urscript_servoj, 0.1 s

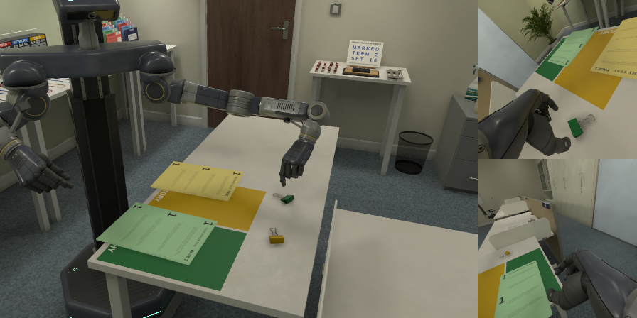R joints 73 64 -64 117 84 -68 51, 452 -158 982, 0 71 -71, 100 0 0, 17, tips 15 24 124, 15 69 126, 6 44 74, -10 40 66, -21 39 59. L joints 58 81 -64 26 99 -101 -99, 505 515 850, 0 0 -100, -36 93 0, 38, tips 15 -10 124, 15 -83 125, 6 -44 74, -10 -40 66, -22 -39 59. Torso joints 469. Base. Camera 1406 -183 1490, -78 43 -45, 47 88 3
servoj([1.2744, 1.1197, -1.1200, 2.0467, 1.4629, -1.1904, 0.8814]) # right
rq_move(210) # right
set_thumb([0.015, 0.024, 0.124]) # right
set_index([0.015, 0.069, 0.126]) # right
set_middle([0.006, 0.044, 0.074]) # right
set_ring([-0.010, 0.040, 0.066]) # right
set_little([-0.021, 0.039, 0.059]) # right
servoj([1.0113, 1.4163, -1.1154, 0.4496, 1.7303, -1.7579, -1.7339]) # left
rq_move(154) # left
set_thumb([0.015, -0.010, 0.124]) # left
set_index([0.015, -0.083, 0.125]) # left
set_middle([0.006, -0.044, 0.074]) # left
set_ring([-0.010, -0.040, 0.066]) # left
set_little([-0.022, -0.039, 0.059]) # left
set_torso([0.469])
set_base([0.000, 0.000, 0.0000])

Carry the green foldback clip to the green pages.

set_middle([0.006, 0.043, 0.074]) # right
set_little([-0.021, 0.039, 0.060]) # right
servoj([1.0082, 1.4022, -1.1156, 0.4424, 1.7229, -1.7468, -1.7462]) # left
rq_move(155) # left
set_middle([0.006, -0.044, 0.075]) # left
set_ring([-0.010, -0.039, 0.066]) # left
set_little([-0.021, -0.039, 0.059]) # left
set_base([0.000, 0.000, 0.0001])
